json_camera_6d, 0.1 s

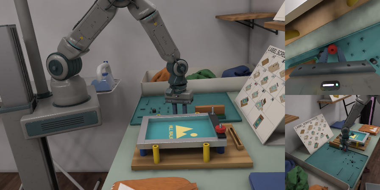R 163 97 1039, 11 94 32, -89 -5 45, 28. Base. Camera 1256, -10 -94 -32
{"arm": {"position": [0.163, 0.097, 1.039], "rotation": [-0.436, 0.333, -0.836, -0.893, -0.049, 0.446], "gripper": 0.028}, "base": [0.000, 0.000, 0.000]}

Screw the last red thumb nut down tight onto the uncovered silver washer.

{"arm": {"position": [0.163, 0.079, 1.031], "rotation": [-0.413, 0.334, -0.848, -0.905, -0.041, 0.424], "gripper": 0.000}, "base": [0.000, 0.000, 0.000]}
